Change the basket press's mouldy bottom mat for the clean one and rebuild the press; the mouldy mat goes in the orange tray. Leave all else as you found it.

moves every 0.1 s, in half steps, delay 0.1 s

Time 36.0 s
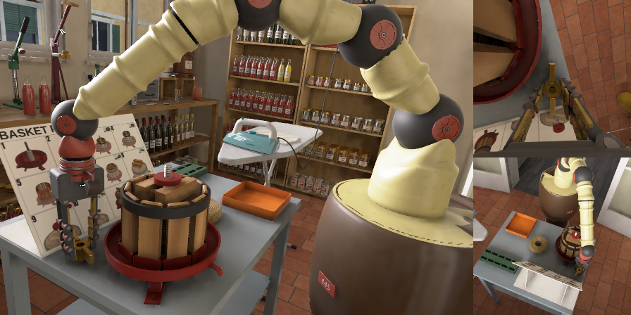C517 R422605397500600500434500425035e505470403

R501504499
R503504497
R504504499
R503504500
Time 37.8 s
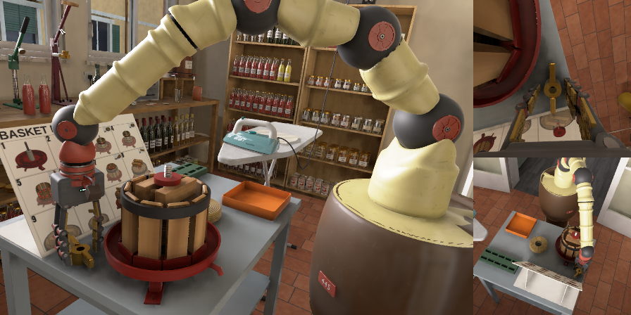C517 R422607397500600500434500425064e505471403

hold
hold
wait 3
R501494499
R501490499
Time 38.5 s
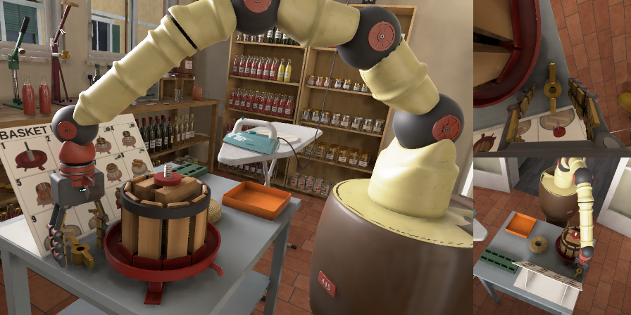C517 R422607397500600500434500425075e505471403

R503478500
R504456499
R504432499
R501410499
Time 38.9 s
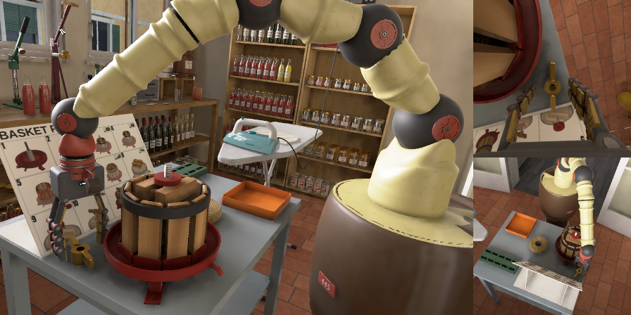C517 R422598397500600500434500425075e507466403

R504402499
R503398500
R503398500
R503398500
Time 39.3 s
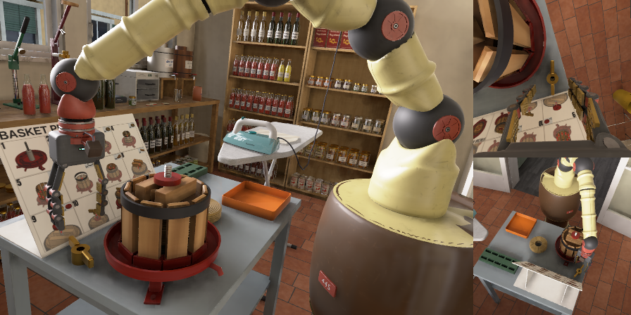C517 R422580397499600500434500425075e513456404

R503400500
R501400499
R517402501500498500500
R546406506500492500500
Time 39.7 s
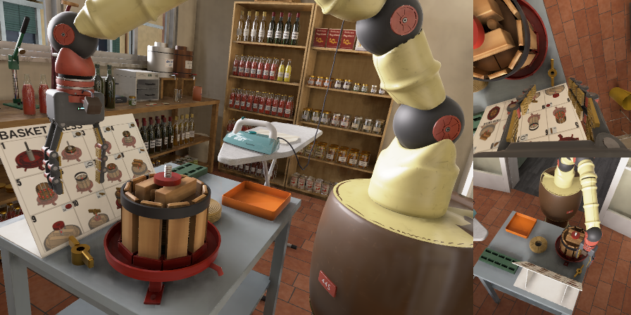C517 R423561397499600500434500425075e520446404

R580418510500488500500
R606434514501484499500
R620454514500480497500
R621468516500478497500
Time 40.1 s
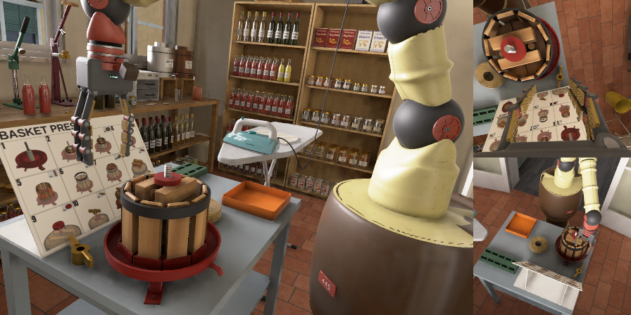C517 R442547399499600500443499418075e537431406

R617480517500480497500
R608492517500482497500
R589506513500486497500
R559518508500490497500
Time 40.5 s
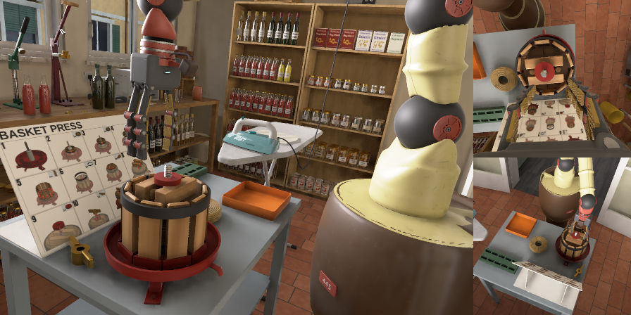C517 R463545403499600500454499411075e554422408

R528522504
R510516502
hold
R504498502
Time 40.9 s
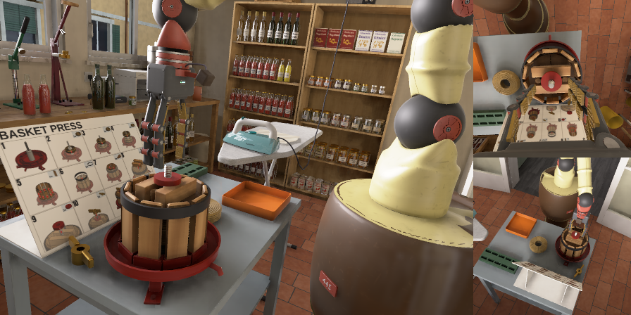C517 R466549403500600500456500410075e555422408

hold
hold
hold
hold
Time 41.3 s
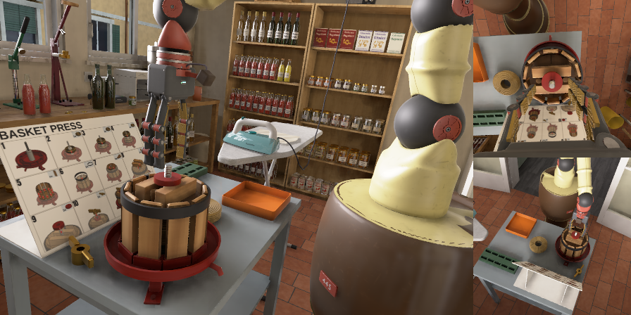C517 R467549403500600500456500410075e555422408

hold
R503518500
R506538500
R506550500
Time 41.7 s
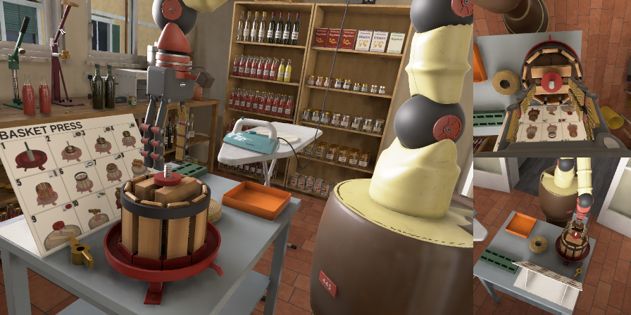C517 R467553403500600500456500410075e553423408

R501540501
R503522500
R503506500
hold
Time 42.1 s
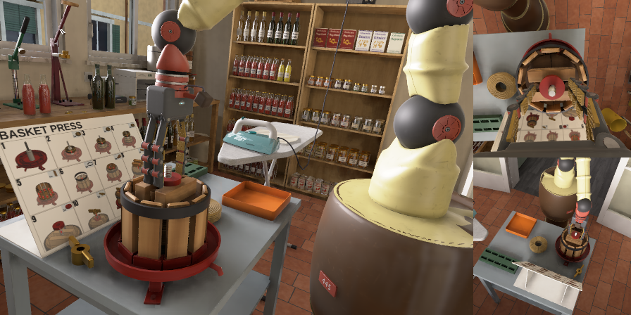C517 R467559403500600500456500410075e550425408

hold
R503496500500500500460
R503498500500500500460
R503498500500500500460
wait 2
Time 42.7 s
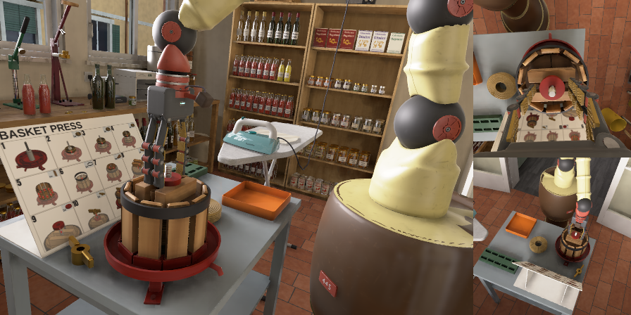C517 R467559403500600500456500410072e550425408

R501496501500500500460
R501496501500500500460
R501496501501500501460
R501496499501500501490
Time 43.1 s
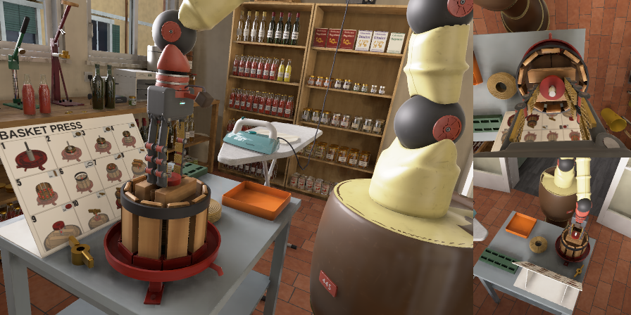C517 R467559403500600500456500410056e550425408

R501496499500500500490
R503496500500500500490
hold
hold
